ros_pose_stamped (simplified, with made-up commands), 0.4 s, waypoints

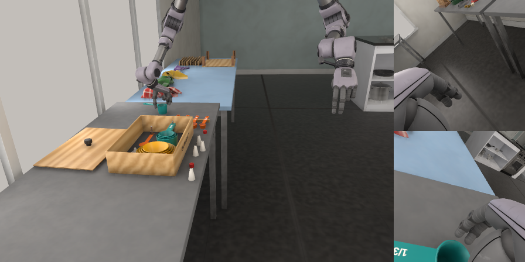R -10 -468 54, 0 0 -100, -87 50 0, 70, tips 15 5 125, 24 90 126, 5 90 125, -11 40 66, -27 38 60. L 331 400 211, 0 0 -100, -100 0 0, 96, tips 15 10 123, 26 -104 125, 5 -104 125, -11 -40 66, -27 -38 59. Base. Camera 1503 261 573, -87 -30 -38, -31 95 -4
right_pose: {position: {x: -0.0098, y: -0.4682, z: 0.0535}, orientation: {x: -0.500, y: 0.866, z: 0.002, w: 0.001}}
right_gripper: {position: 0.0704}
right_thumb: {thumb_x: 0.0150, thumb_y: 0.0050, thumb_z: 0.1247}
right_index: {index_x: 0.0245, index_y: 0.0903, index_z: 0.1255}
right_middle: {middle_x: 0.0050, middle_y: 0.0904, middle_z: 0.1255}
right_ring: {ring_x: -0.0113, ring_y: 0.0398, ring_z: 0.0663}
right_little: {little_x: -0.0270, little_y: 0.0376, little_z: 0.0600}
left_pose: {position: {x: 0.3308, y: 0.4003, z: 0.2106}, orientation: {x: 0.708, y: -0.706, z: 0.000, w: 0.002}}
left_gripper: {position: 0.0960}
left_thumb: {thumb_x: 0.0146, thumb_y: 0.0105, thumb_z: 0.1233}
left_index: {index_x: 0.0258, index_y: -0.1040, index_z: 0.1249}
left_middle: {middle_x: 0.0050, middle_y: -0.1039, middle_z: 0.1253}
left_ring: {ring_x: -0.0113, ring_y: -0.0403, ring_z: 0.0662}
left_little: {little_x: -0.0270, little_y: -0.0376, little_z: 0.0591}
base: {forward: 0.0000, left: 0.0000, turn_left: 0.000}

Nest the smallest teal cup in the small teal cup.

right_pose: {position: {x: -0.0098, y: -0.4683, z: 0.0492}, orientation: {x: -0.499, y: 0.866, z: -0.001, w: -0.001}}
right_gripper: {position: 0.0632}
right_thumb: {thumb_x: 0.0152, thumb_y: 0.0083, thumb_z: 0.1247}
right_index: {index_x: 0.0243, index_y: 0.0850, index_z: 0.1255}
right_middle: {middle_x: 0.0050, middle_y: 0.0844, middle_z: 0.1253}
right_ring: {ring_x: -0.0113, ring_y: 0.0398, ring_z: 0.0666}
right_little: {little_x: -0.0271, little_y: 0.0376, little_z: 0.0594}
left_pose: {position: {x: 0.3307, y: 0.4001, z: 0.2105}, orientation: {x: 0.708, y: -0.706, z: 0.000, w: 0.003}}
left_thumb: {thumb_x: 0.0148, thumb_y: 0.0110, thumb_z: 0.1234}
left_index: {index_x: 0.0254, index_y: -0.1042, index_z: 0.1253}
left_middle: {middle_x: 0.0050, middle_y: -0.1032, middle_z: 0.1253}
left_ring: {ring_x: -0.0113, ring_y: -0.0403, ring_z: 0.0663}
left_little: {little_x: -0.0271, little_y: -0.0376, little_z: 0.0592}
base: {forward: 0.0000, left: 0.0001, turn_left: 0.000}
